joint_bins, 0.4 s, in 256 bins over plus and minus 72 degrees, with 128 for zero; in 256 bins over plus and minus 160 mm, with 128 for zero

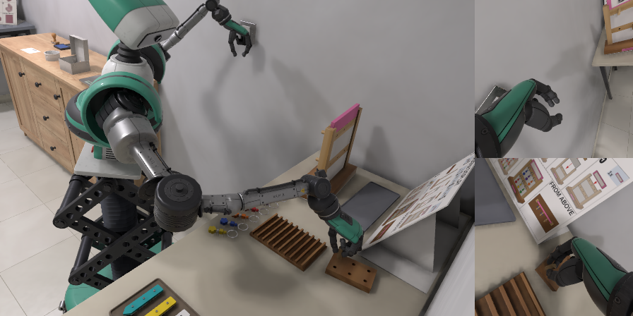R joints 59 62 -53 84 48 -60 43, 609 -430 50, -1 -1 -100, 94 -35 0, 7, tips 15 35 124, 24 57 126, 6 57 125, -10 40 66, -22 39 60. L joints 27 74 22 112 79 -95 14, 445 424 331, 6 -2 -100, -100 5 -6, 21, tips 15 -29 124, 24 -65 125, 7 -65 125, -10 -40 66, -22 -39 59. Torso joints 229. Base. Camera 192 -1067 738, 16 84 -52, 99 -14 6

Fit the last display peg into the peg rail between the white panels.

128 128 128 128 128 128 128 0 129 135 125 127 126 127 128 126 126 128 127 126 129 128 126 128 128 128 128 128 128 128 55 128 128 128 128 128 128 128 128 128 128 128 128 128 128 128 128 128 128 128
